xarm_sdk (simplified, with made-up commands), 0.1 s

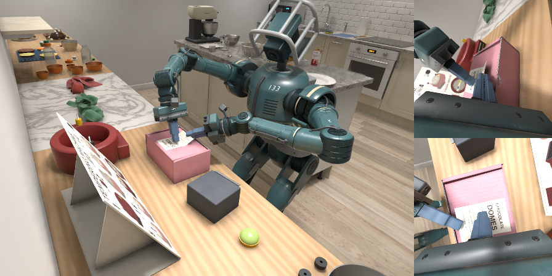R 547 19 988, 0 34 -94, 100 1 0, 0. L 488 19 987, 68 -64 -35, -46 -1 -89, 0. Base. Camera 950 776 1476, -51 -71 -49, -83 56 4
right.set_servo_cartesian([546.7, 18.9, 987.8, 179.7, -20.1, 90.6])
right.set_gripper_position(0)
left.set_servo_cartesian([487.8, 19.0, 986.8, -111.4, -18.0, -126.4])
left.set_gripper_position(2)
base.move(0.0, 0.0, 0.0)

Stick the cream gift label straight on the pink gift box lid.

right.set_servo_cartesian([546.9, 17.9, 983.8, 179.8, -20.1, 90.6])
right.set_gripper_position(6)
left.set_servo_cartesian([487.4, 18.9, 986.0, -111.7, -18.1, -126.4])
left.set_gripper_position(0)
base.move(0.1, 0.1, 0.0)
